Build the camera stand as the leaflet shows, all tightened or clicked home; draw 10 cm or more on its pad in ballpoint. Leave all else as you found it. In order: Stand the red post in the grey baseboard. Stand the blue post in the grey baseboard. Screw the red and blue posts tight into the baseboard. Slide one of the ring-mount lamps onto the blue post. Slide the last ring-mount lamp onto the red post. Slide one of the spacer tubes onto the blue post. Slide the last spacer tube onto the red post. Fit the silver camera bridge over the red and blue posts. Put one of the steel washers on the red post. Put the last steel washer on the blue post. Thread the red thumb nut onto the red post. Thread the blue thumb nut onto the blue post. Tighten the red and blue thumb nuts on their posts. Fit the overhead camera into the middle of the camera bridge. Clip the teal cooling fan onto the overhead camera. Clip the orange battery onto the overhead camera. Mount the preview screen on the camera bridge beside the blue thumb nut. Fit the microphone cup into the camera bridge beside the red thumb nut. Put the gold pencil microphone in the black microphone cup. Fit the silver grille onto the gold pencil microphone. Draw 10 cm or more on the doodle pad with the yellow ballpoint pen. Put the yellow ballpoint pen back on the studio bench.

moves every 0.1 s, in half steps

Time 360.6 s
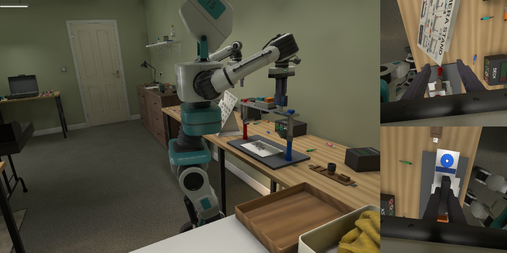C517 R610567557501600500408500461017e585499486 L575560666500600500592500539063e512523694

R500500500
hold
hold
R502504500
R502508498498500500500
R502510498
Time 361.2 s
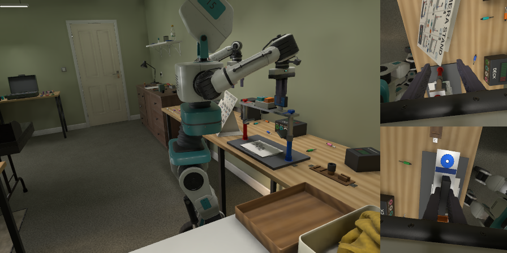C517 R611568557500600499408500461017e585500487 L575560666500600500592500539063e512523694

R502508500
R500508500
R500510500
R500510500
R500510500
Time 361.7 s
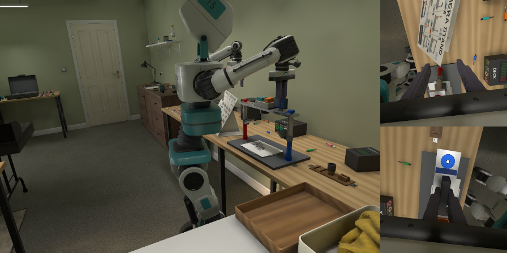C517 R611571557500600499408500461017e586501487 L575560666500600500592500539063e512523694

R500510500
R500510500
R500510500
R500510500
R500508500
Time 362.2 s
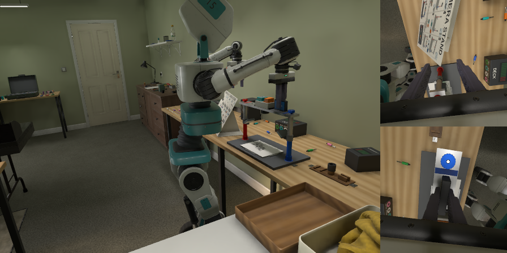C517 R611574557501600499408500461017e587502487 L575560666500600500592500539063e512523694

R500508498
R500510498
R500510500
R500512500
R500500500
hold
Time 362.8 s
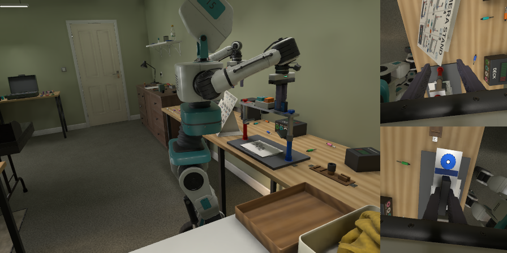C517 R611574557500600499408500461017e587503486 L575560666500600500592500539063e512523694

hold
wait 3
R500500500500500500521
hold
hold
hold
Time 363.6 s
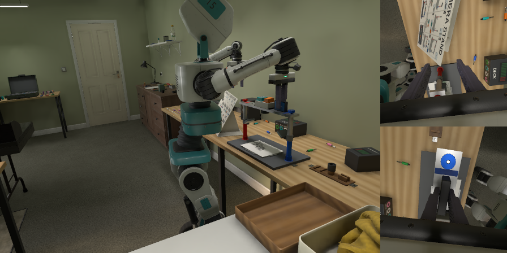C517 R611574557501600499408500461031e587503486 L575560666500600500592500539063e512523694

hold
hold
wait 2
R500480500500500500522
R500458500
R502444496
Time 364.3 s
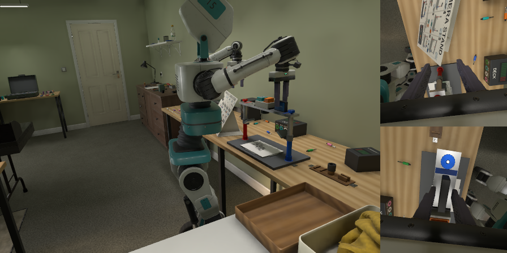C517 R611570557501600499408500461038e586501486 L575560666500600500592500539063e512523694

R507444489
R524458467
R543472443
R557486424
R562494417
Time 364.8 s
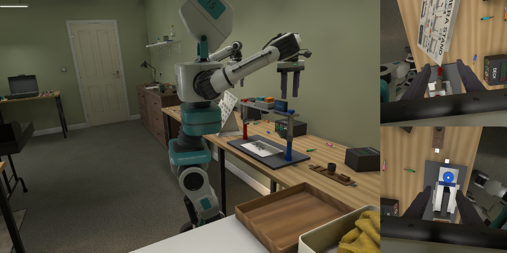C517 R619560545500600499408500461060e584499480 L575560666500600500592500539063e512523694

R562496415e492506463
R562498415
R562504419
R558514422
R550530433500500500500
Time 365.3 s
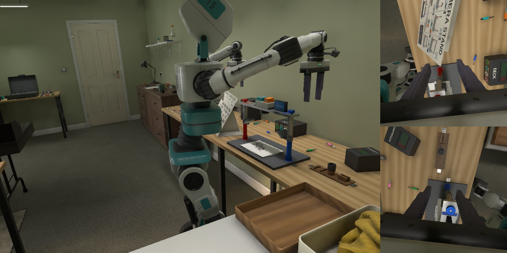C517 R635560525500600500408500461060e583503471 L575560666500600500592500539063e512523694

R543548445
R533568458
R524584467
R519596474
R517600478
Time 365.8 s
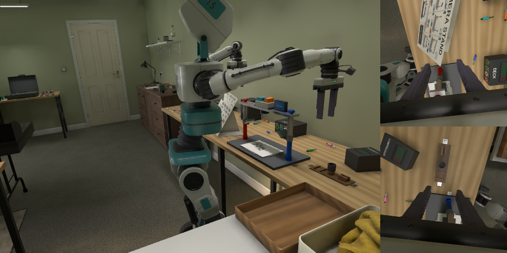C517 R645580511500600500408500461060e585514467 L575560666500600500592500539063e512523694

R516602480e507540495
R516602480
R516602480
R517602478
R515598480
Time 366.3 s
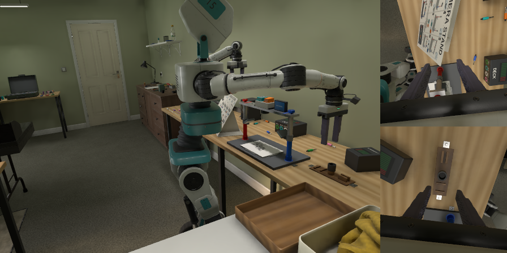C517 R649609505500600500408499461060e587526467 L575560666500600500592500539063e512523694

R514592482
R512572485
R507548491
R504522496
R502506498
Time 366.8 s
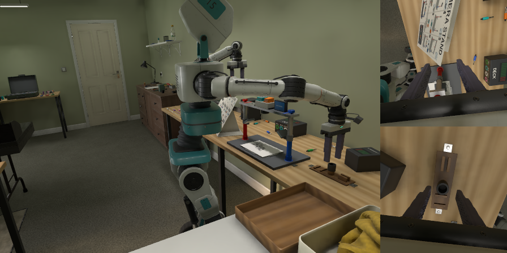C517 R652626502500600500408500461060e588536470 L575560666500600500592500539063e512523694

hold
hold
R500516500
R502534500502498500500
R502544502
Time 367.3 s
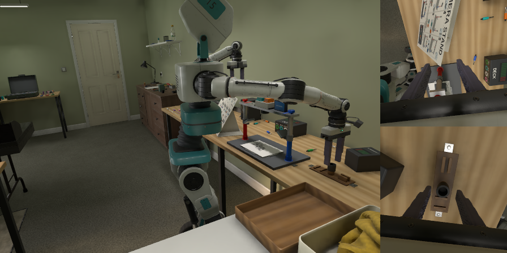C517 R652630502500600500408500460060e588538470 L575560666500600500592500539063e512523694

R502542502
R500534502
R500526500
R500514500
hold
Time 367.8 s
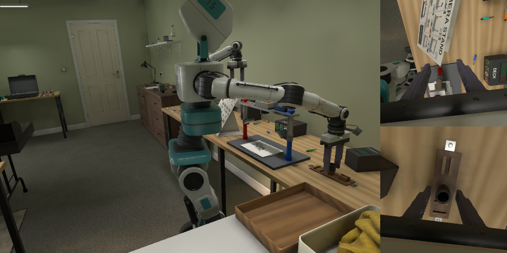C517 R652638502500600500408500460060e588543473 L575560666500600500592500539063e512523694

hold
R500500500500500500460
R500500500500500500460
R500500500500500500460
hold
R500500500500500500460
hold
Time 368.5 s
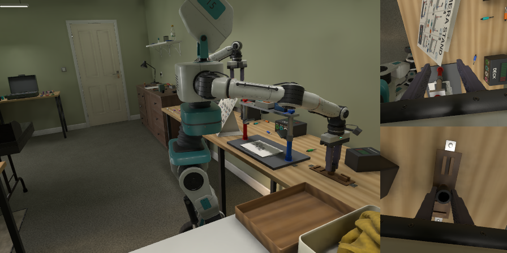C517 R652638502500600500408500460033e588543473 L575560666500600500592500539063e512523694

hold
hold
R500480500
R500458500
R500438500
R500426500e500458486
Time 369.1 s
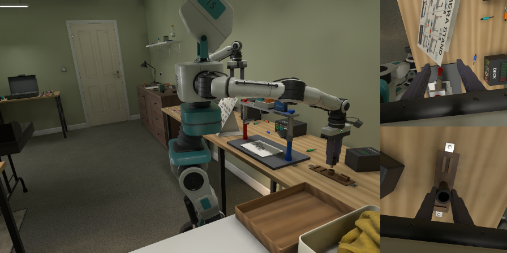C517 R652629502500600500408501460033e588538470 L575560666500600500592500539063e512523694

R500418500e499452488
R500416500
R500432500
R500454500
R500476500
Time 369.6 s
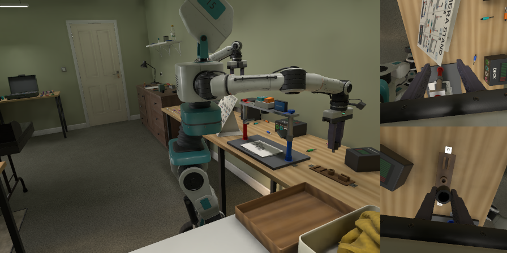C517 R652610502500600500408500460033e587528467 L575560666500600500592500539063e512523694

hold
hold
hold
B500500503
B500500510
B500500521
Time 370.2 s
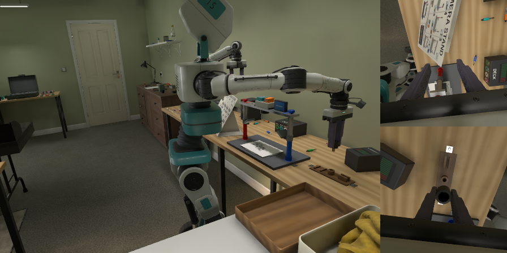C517 R653609504500600501409500459033e588528469 L574560667500600500591500541063e511523694

R500500502 B500500533
L498500502 B500500544
R499500504 B500500553
L498500502 B500500561
B500500568
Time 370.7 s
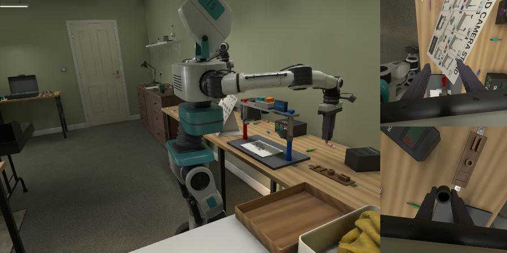C517 R659610529500600500416500446033e602528486 L556560678500600500584500554063e486524694

R502498501 B500500573
B500500575
R499500502 B500500577
B500500577
B500500575
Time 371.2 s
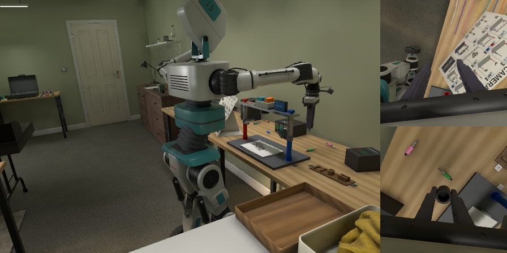C517 R659610581500600500437500422033e617528520 L515560691500600500563500577063e446524686

B500500570
B500500565
B500500558
B500500550
R501500499 B500500540
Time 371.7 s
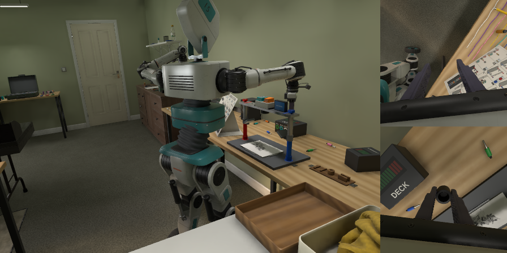C517 R649610619500600500457500410033e622528550 L483560691500600500543500590063e417524670

B500500530
R503500497 L503500500 B500500518
B500500507
R502500496 L503500500
hold
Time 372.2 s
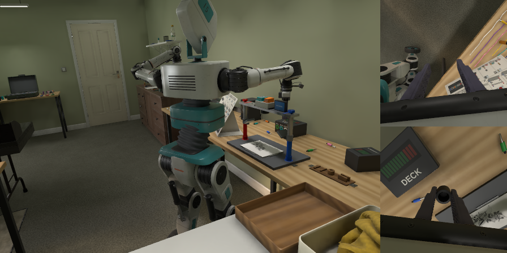C517 R645610628500600500463500407033e623528557 L475560690500600500538500593063e411524665

R500498500
hold
hold
hold
R493482498
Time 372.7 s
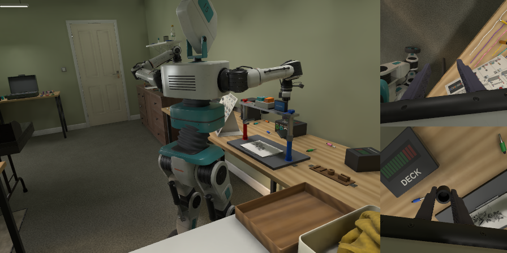C517 R645609628500600500463500407033e623528557 L475560691500600500538500593063e411523665

R483460495
R474436493500502500500
R466422489500504500500
R462412487498504501500
R460408488
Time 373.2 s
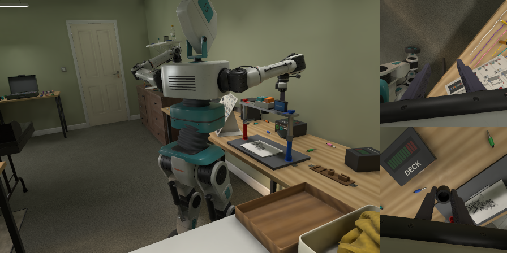C517 R637592625500600501461501408033e624519551 L475560690500600500538500593063e411523665

R460410488498502501500
R456416487498504501500
R446430484
R437448481500502500500e495466481
R424468479500504500500e497472480
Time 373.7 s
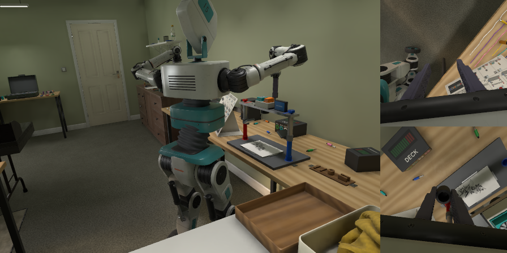C517 R626572622500600500459500409033e623509546 L475560691500600500538500593063e411523665

R413482475e498482481
R406496472500502503500e499488486
R405502474500504503500
R408506474
R413508475498502501500
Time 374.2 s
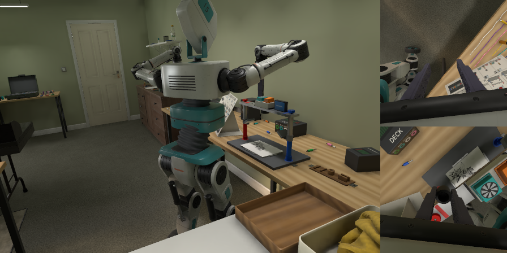C517 R601569615500600501456501410033e622505542 L475560690500600500538500593063e411523665

R434508481
R456506487
R477502493
hold
hold
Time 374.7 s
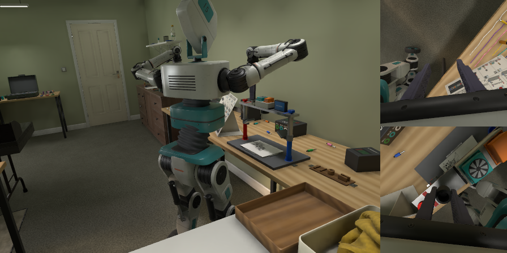C517 R588571611500600500455500410033e622504544 L475560690500600500538500593063e411523665

hold
R500504500
R500508500
R500510500
R500510500
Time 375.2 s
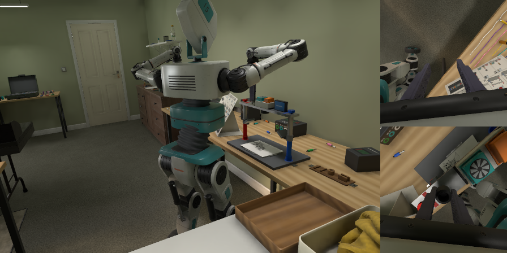C517 R588572611500600500455500410033e622504544 L475560691500600500538500593063e411523665

R500510500
R500510500
R500510500501502502500
R501510502
R500510500500500500500
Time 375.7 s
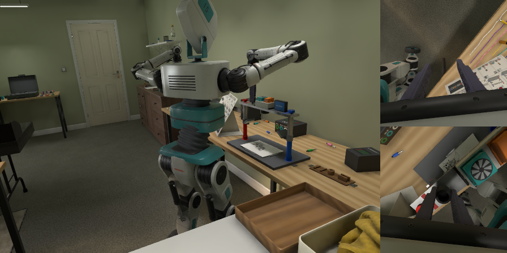C517 R588575611499600500455500411033e622506543 L475560690500600500538500593063e411523665

R500510500e498496501
R500510500
R500510500
R500510500
R500510500
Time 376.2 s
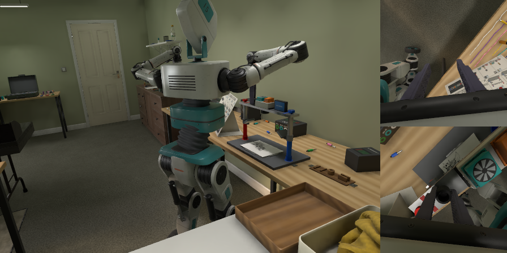C517 R588577611499600500455500411033e622506544 L475560690500600500538500593063e411523665

R500510500
R500500500
hold
hold
hold
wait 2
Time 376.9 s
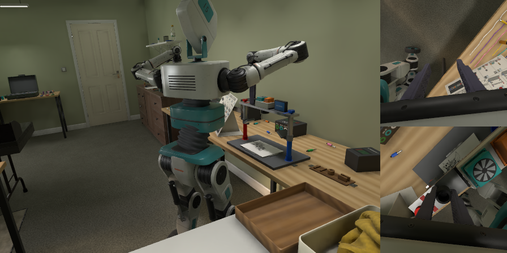C517 R588577611499600500455500411033e622506544 L475560691500600500538500593063e411523665

R500500500500500500521
hold
hold
hold
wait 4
R500478500 L507512515503506500483
